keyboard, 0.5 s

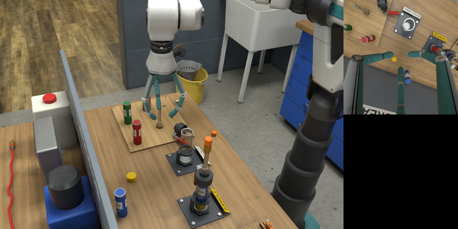R -17 561 764, 0 100 0, 27 0 -96, 44, tips 0 -28 200, 25 14 199, -25 14 200. Base. Camera 804, 1 60 80, 100 -2 0

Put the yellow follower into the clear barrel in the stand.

> a54 f99 s24 e29
